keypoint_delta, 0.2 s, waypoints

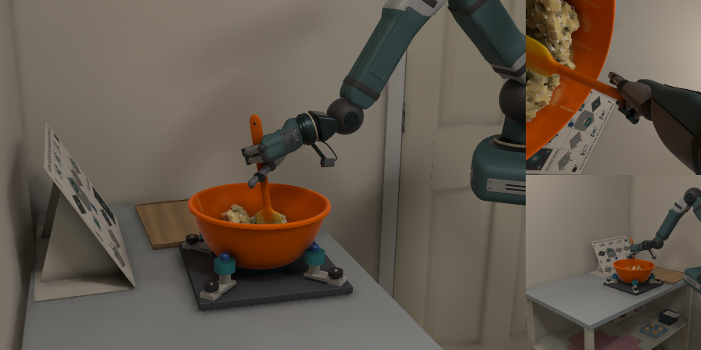R -53 367 1356, -87 33 36, -39 -2 -92, 0, tips 65 95 80, 23 46 56, 5 45 54. Base. Camera 606, 0 28 96, 100 0 0

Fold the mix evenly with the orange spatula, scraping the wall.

R466494472497500494498500494t500500500i501502499m500502498
